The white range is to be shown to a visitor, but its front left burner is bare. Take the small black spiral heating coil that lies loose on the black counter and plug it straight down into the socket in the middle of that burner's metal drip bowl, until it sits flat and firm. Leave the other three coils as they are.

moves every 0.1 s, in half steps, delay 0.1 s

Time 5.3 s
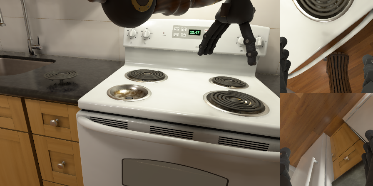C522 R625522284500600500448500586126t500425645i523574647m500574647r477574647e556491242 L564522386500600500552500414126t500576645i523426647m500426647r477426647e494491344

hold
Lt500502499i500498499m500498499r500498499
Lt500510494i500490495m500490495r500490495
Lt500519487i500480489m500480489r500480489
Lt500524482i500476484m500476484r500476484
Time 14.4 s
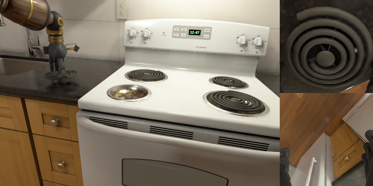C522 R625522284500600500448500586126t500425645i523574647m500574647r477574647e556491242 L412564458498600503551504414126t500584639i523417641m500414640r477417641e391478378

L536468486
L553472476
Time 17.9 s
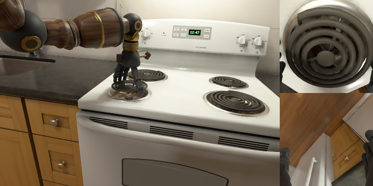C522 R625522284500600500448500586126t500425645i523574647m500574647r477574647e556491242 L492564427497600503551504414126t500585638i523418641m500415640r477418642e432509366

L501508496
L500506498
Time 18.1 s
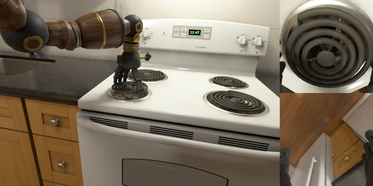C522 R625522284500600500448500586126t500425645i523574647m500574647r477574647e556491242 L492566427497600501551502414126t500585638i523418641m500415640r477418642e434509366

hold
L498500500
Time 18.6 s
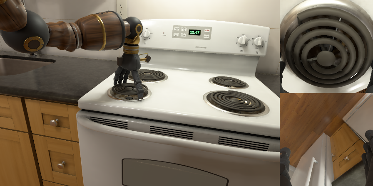C522 R625522284500600500448500586126t500425645i523574647m500574647r477574647e556491242 L492567427497600501551502414126t500585638i523418641m500415640r477418642e434509365

Lt500491505i500505502m500510504r500503501
Lt500494504i500503502m500508504r500502501
Lt500496502i500502501m500507503r500501500
Lt500497502i500501500m500506503r500499499
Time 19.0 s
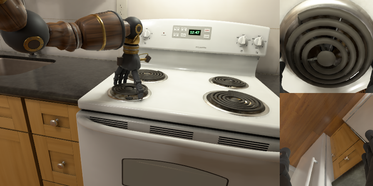C522 R625522284500600500448500586126t500425645i523574647m500574647r477574647e556491242 L492567427497600501551502414126t500587638i523418641m500415640r477418642e434509365

Lt500497501i500500499
Lt500498501m500504502r500498499
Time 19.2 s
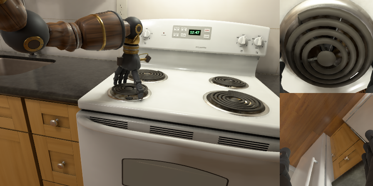C522 R625522284500600500448500586126t500425645i523574647m500574647r477574647e556491242 L492566427497600501551502414126t500587638i523418641m500416641r477417641e434509365

Lt500498501i500499500r500500501
Lm500502501r500500501
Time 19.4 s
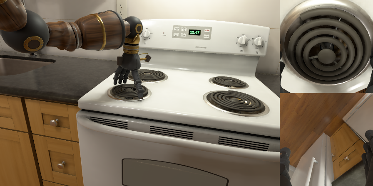C522 R625522284500600500448500586126t500425645i523574647m500574647r477574647e556491242 L492566427497600501551503414126t500586638i523418641m500417641r477417641e434509365

L500502500m500501500r500501500
Lt500499500i500501500r500500499
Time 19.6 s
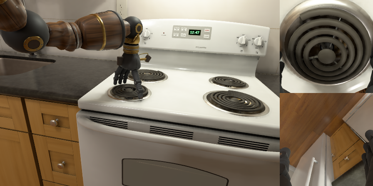C522 R625522284500600500448500586126t500425645i523574647m500574647r477574647e556491242 L492566427497600501551502414126t500586638i523417641m500416641r477417641e434509365

Lt500501500i500500499m500499500r500499499
Lt500502498i500498498m500498499r500496498
Lt500504497i500496497m500497498r500495497
Li500497498
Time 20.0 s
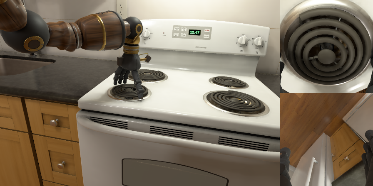C522 R625522284500600500448500586126t500425645i523574647m500574647r477574647e556491242 L492567427497600501551502414126t500588637i523416640m500415640r477415640e434509365

Li500497498m500496496r500497497
Lt500502499i500497498r500497498
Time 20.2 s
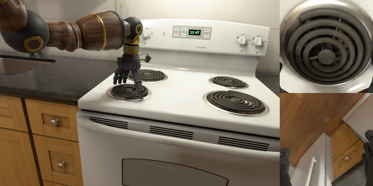C522 R625522284500600500448500586126t500425645i523574647m500574647r477574647e556491242 L492567427497600501551502414126t500590635i523414638m500413638r477413638e434509365

Li500497498m500497498
L500494498i500497499r500498499
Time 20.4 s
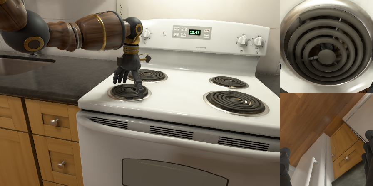C522 R625522284500600500448500586126t500425645i523574647m500574647r477574647e556491242 L492567427497600501551502414126t500590635i523413638m500412637r477412637e434509365

L500490498t500501499i500498499
L498488500
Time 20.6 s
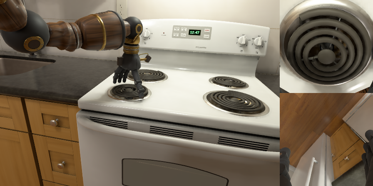C522 R625522284500600500448500586126t500425645i523574647m500574647r477574647e556491242 L492566427497600501551502414126t500591635i523411637m500410636r477410637e434509365

L498488500i500499500
L498488500t500495504i500505504m500506504r500506504
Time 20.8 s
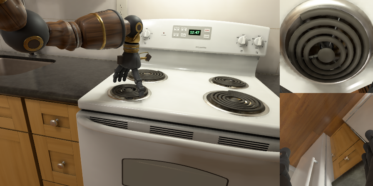C522 R625522284500600500448500586126t500425645i523574647m500574647r477574647e556491242 L492565427497600501551502414126t500592634i523410636m500410636r477410636e433509366

L500488500499500498500t500490507i500511508m500512508r500512508
L499488498499500496500t500489508i500512508
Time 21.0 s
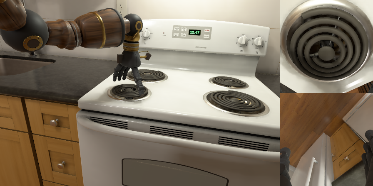C522 R625522284500600500448500586126t500425645i523574647m500574647r477574647e556491242 L492564427497600501551502414126t500591634i523410637m500411637r477411637e433508366

L499488498499500496500t500496503i500506504m500504503r500504503
L498492500499500496500t500496503i500504502m500504502r500503502
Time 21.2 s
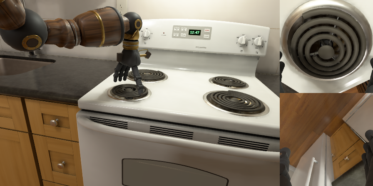C522 R625522284500600500448500586126t500425645i523574647m500574647r477574647e556491242 L492562427498600500551501414126t500585639i523418642m500418642r477419642e432508366

Li500502501m500501500
Lt500490504i500506502m500505502r500506502
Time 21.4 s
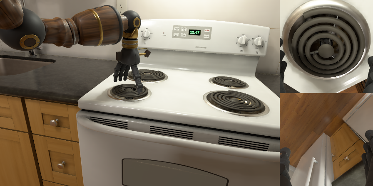C522 R625522284500600500448500586126t500425645i523574647m500574647r477574647e556491242 L492562427500600500551500414126t500583640i523420644m500420643r477420643e431508367

Lt500494503i500504502m500504503r500505502
Lt500488503i500511502m500508503r500511502
